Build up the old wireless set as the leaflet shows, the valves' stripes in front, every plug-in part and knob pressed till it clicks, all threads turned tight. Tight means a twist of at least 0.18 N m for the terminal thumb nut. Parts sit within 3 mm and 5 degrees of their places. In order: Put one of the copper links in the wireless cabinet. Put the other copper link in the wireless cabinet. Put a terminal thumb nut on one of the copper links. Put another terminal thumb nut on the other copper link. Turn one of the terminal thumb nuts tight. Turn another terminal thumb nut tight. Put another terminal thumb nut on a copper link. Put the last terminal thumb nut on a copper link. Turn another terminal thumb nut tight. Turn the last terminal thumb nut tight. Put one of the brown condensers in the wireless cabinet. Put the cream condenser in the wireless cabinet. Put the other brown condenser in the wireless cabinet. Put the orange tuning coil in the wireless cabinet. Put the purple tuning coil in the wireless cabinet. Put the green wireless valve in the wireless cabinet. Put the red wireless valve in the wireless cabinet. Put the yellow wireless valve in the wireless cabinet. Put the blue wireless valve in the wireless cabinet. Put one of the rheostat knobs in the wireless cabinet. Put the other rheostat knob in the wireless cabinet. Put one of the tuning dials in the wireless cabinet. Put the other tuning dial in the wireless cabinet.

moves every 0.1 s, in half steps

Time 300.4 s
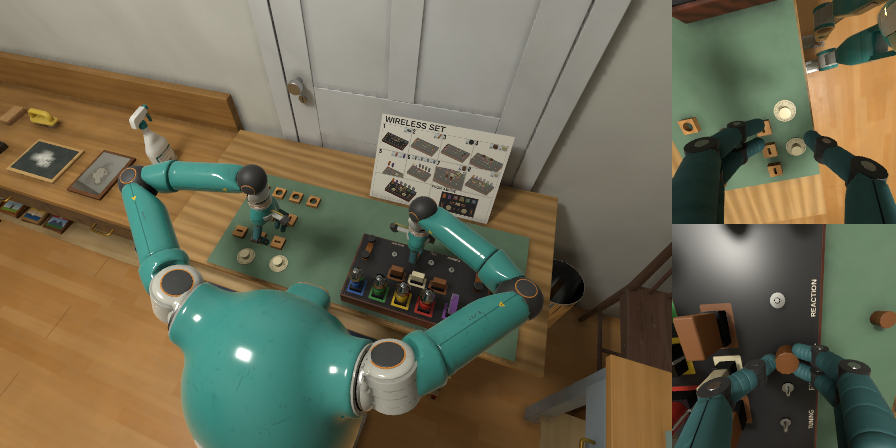C556 R538755389500600502534498594015t500485645i512517646m488516646e580694326 L436726393500600500442500419042t500530645i512471647m488471647e361672399

R500520500
R500522500
R500526500t500529484i500478491m500477490
hold
R501502502500500500500
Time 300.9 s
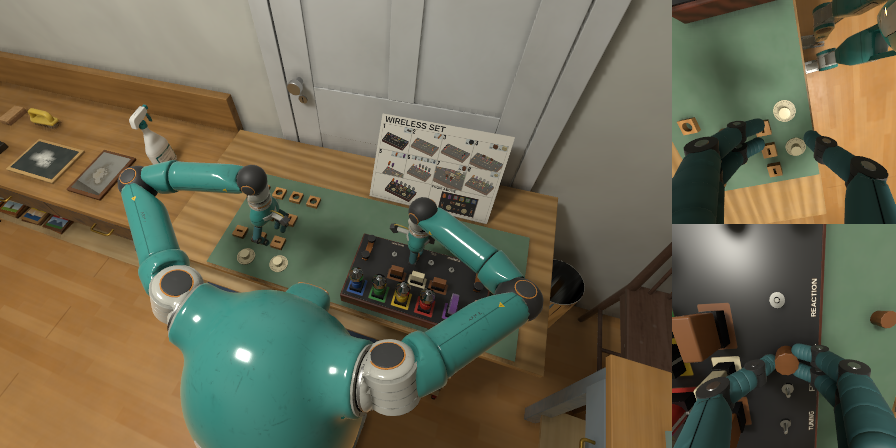C556 R538755389501600502534498594014t500485644i512516645m488516645e580694326 L436726393500600499442500419042t500530645i512471647m488471647e361672400

R501502502498500501500 L501500504
hold
L500498500
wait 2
R498504501t500528485i500479491m500478491
Rt500514494i500490496m500489496
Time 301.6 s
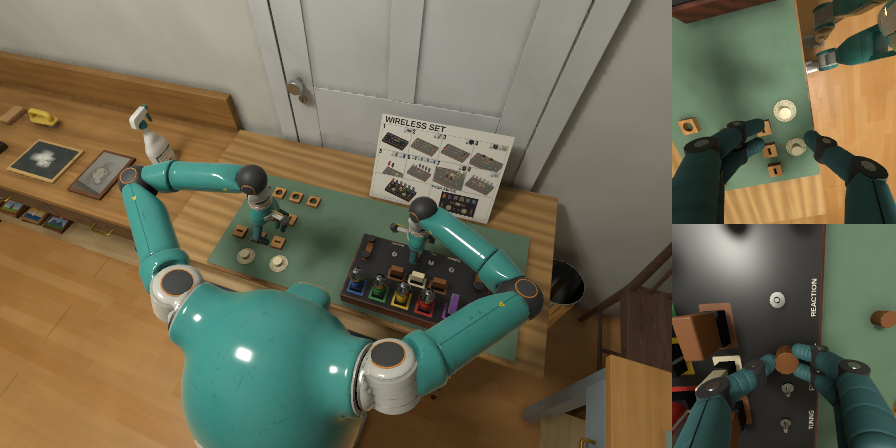C556 R538755389500600502534498594015t500485644i512516645m488516646e580694326 L436726393500600500442500419042t500530645i512471647m488471647e361672400

R498502501t500499500i500500501m500499500
Rt500498500i500501500m500501500
R498500501t500498500i500503500m500503500
R497486499t500497500i500504500m500504500
R499468503500502500500t500493500i500508500m500508500
R503458520500510500500t500493500m500508500
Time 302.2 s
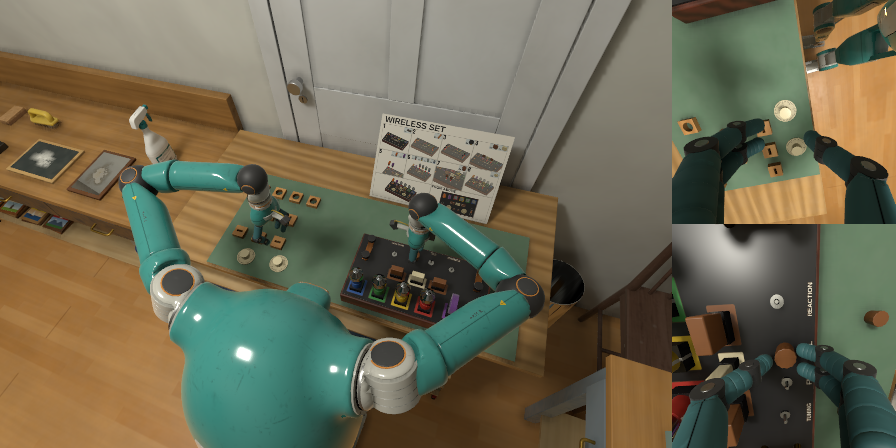C556 R537752389500600502535498594025t500479645i512521646m488521646e580692326 L436726393500600500442500419042t500530645i512471647m488471647e361672400

R507462542498518501500t500494500m500505500
R511478569498524501500
R514494589498528501500
R516508594498528501500t500499501i500500501
R516514594500528500500
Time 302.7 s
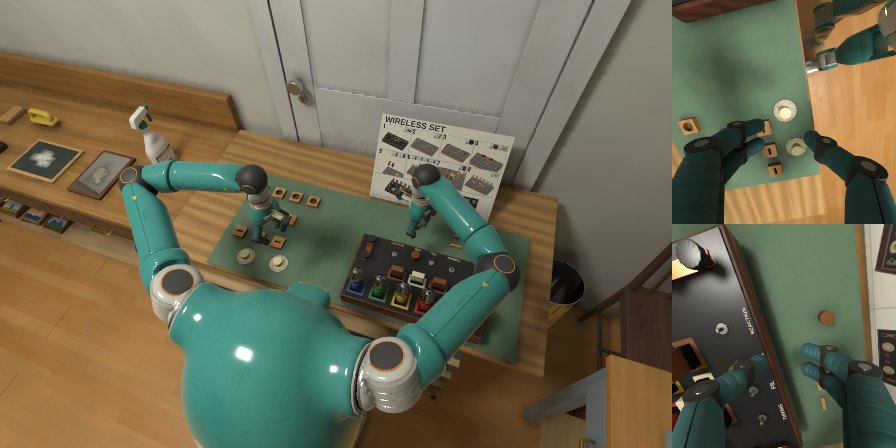C556 R541747410499600499556501583036t500473645i512526646m488526646e571691339 L436726393500600500442500419042t500530645i512471647m488471647e361672400

R515528591501530497500
R515542584501528497500
R511554564502524499500
R508558544502522499500
R506556521501518497500
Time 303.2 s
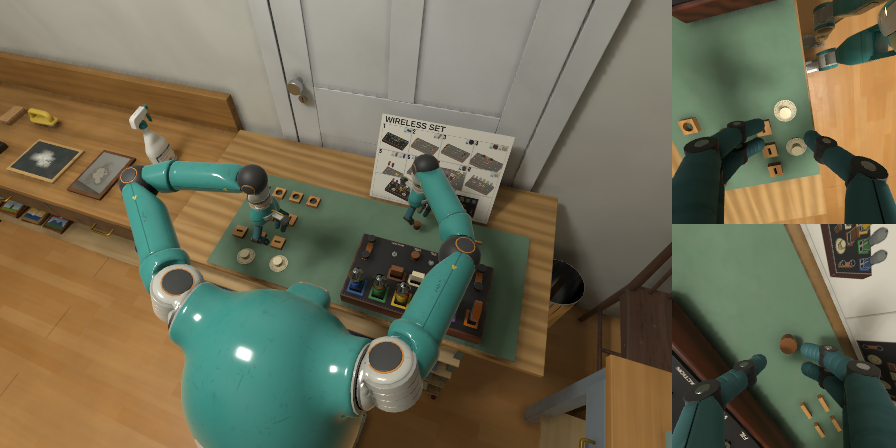C556 R544759428499600499574501567036t500473646i512526647m488526646e554695353 L436726393500600500442500419042t500530645i512471647m488471647e361672400

R503546507502510499500
R501528502502504499500
R500510500
hold
hold
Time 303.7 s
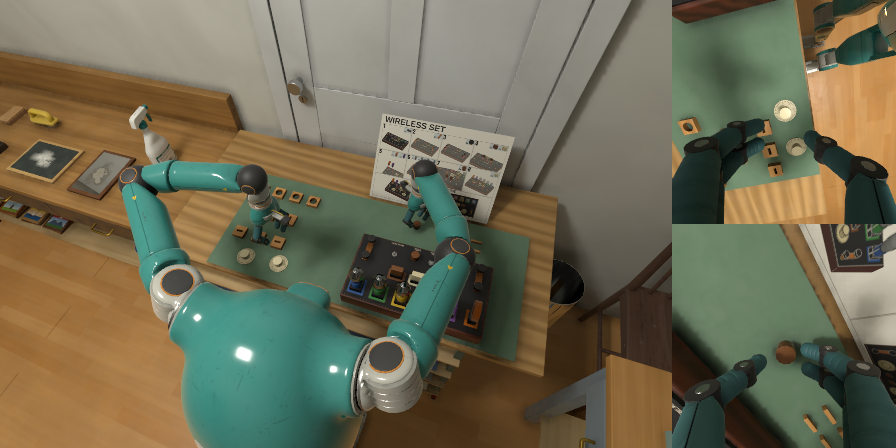C556 R544764428500600500576500565036t500473646i512526647m488526646e552698354 L436726393500600500442500419042t500530645i512471647m488471647e361672400

R503514501
R504524500
R504526499
R502518499
R500510500
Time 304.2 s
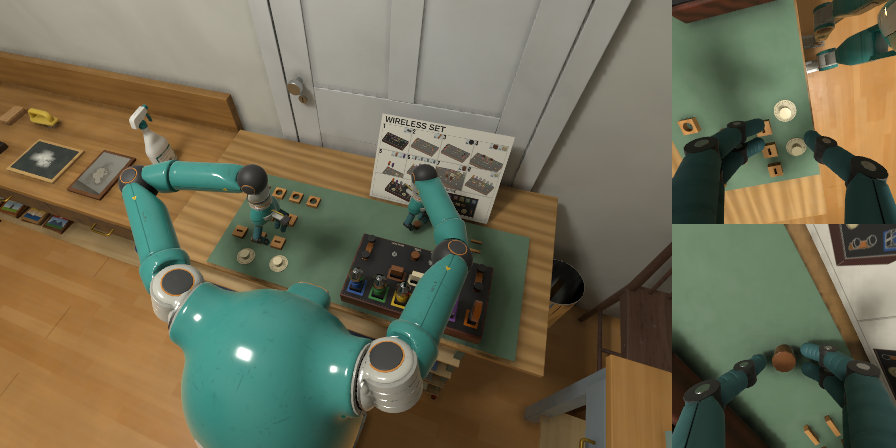C556 R544769428500600500576500565036t500473646i512526647m488526646e551700354 L436726393500600499442500419042t500530645i512471647m488471647e361672400

R500504500
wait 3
Rt500505500i500495500m500497501
Rt500506500i500494500m500496501
Rt500506500m500495500
Rt500506500i500494500m500494500
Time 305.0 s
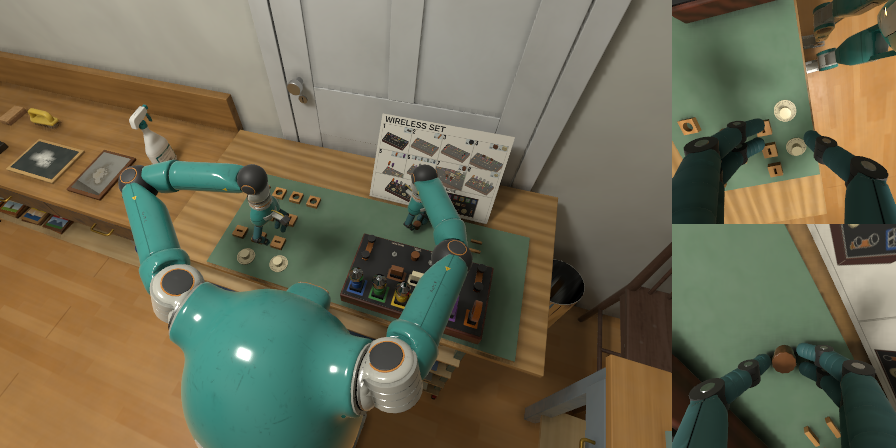C556 R544769428500600500576500565029t500477646i512522647m488524647e551700354 L436726393500600500442500419042t500530645i512471647m488471647e361672400

Rt500506500i500494500m500494500
Rt500506500i500494500m500494500
Rt500501500i500499500m500494500
Rt500503499i500498499m500498499
Rt500507497i500494498m500495498
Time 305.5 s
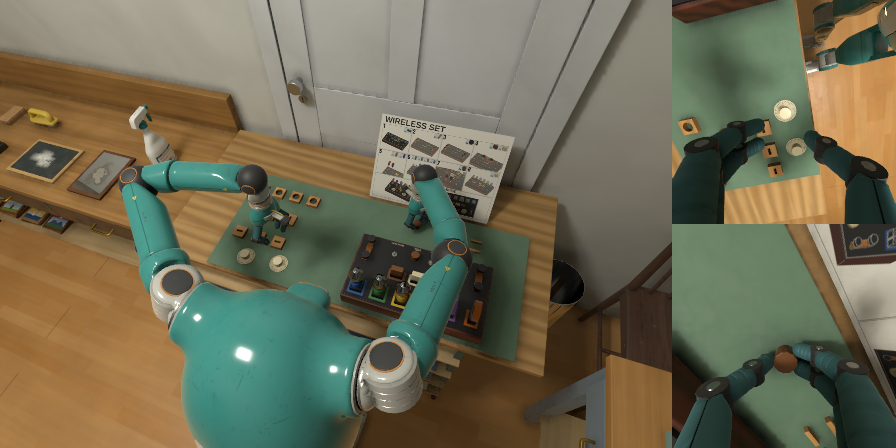C556 R545769428500600500576500565019t500481646i512517647m488518647e551700354 L436726393500600500442500419042t500530645i512471647m488471647e361672400

Rt500513495i500491497m500493497
R500498500t500511496
R500480500500498500500
R501458497500494500500
R502438489500486500500
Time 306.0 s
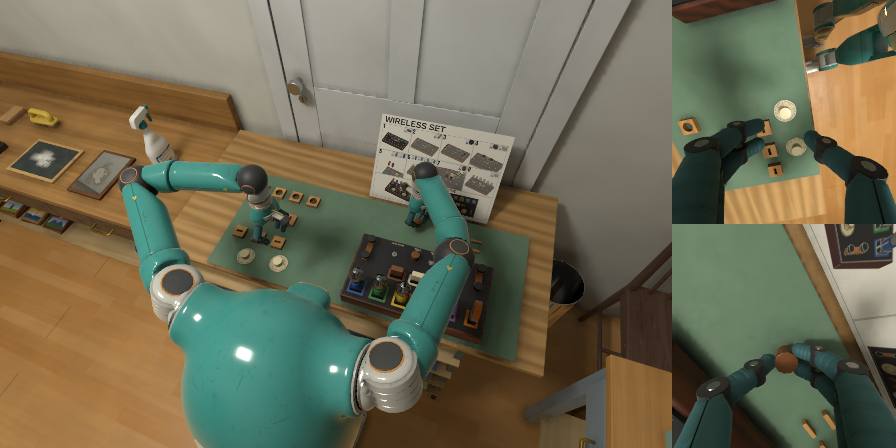C556 R545766428500600500576500566017t500483646i512517647m488517647e552698354 L436726393500600499442500419042t500530645i512471647m488471647e361672400

R502426478500480500500
R505424456501478502500
R507428433499476503500t500510496i500491497m500492497
R511442415498474501500t500511496
R510458402498472501500t500512495i500490496m500491497
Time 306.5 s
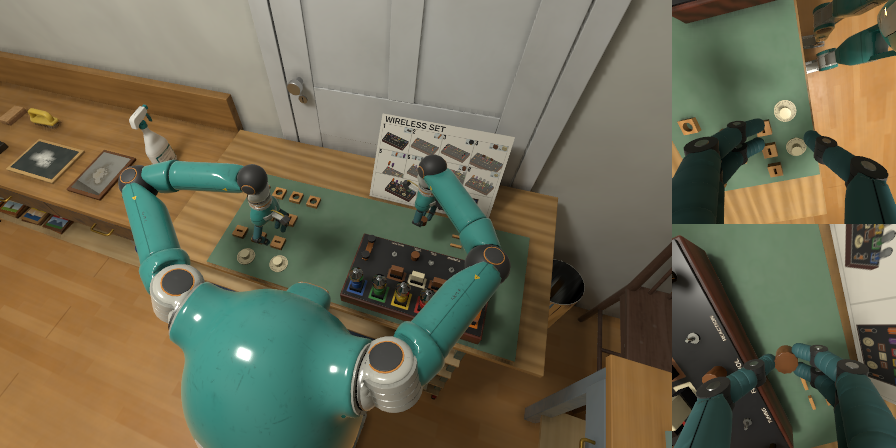C556 R546746414500600501559500581017t500483646i512517647m488517647e569690342 L436726393500600499442500419042t500530645i512471647m488471647e361672400

R512476395498472501500t500514495i500489496m500490497
R512488395498474501500
R512502406498476501500
R509516422496478501500t500513495m500490496
R506532448496484501500
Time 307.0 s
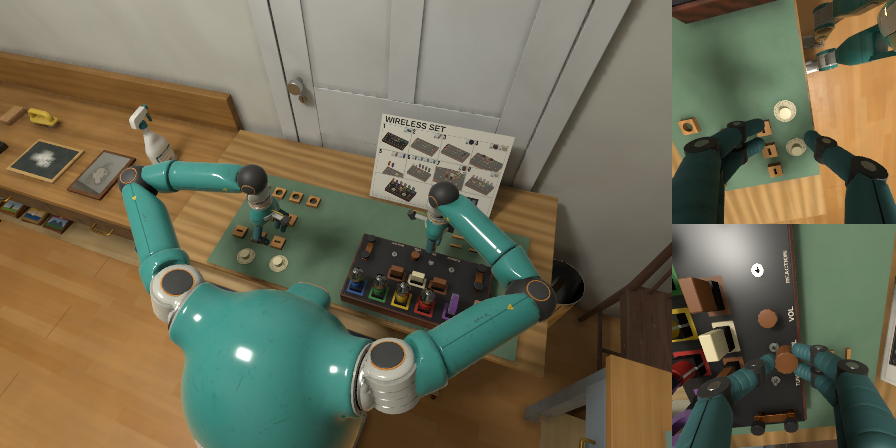C556 R549744388500600500538500592016t500484646i512516647m488517647e583687321 L436726393500600499442500419042t500530645i512471647m488471647e361672400

R502538478498490501500
R500526494
R499510498
hold
hold
hold
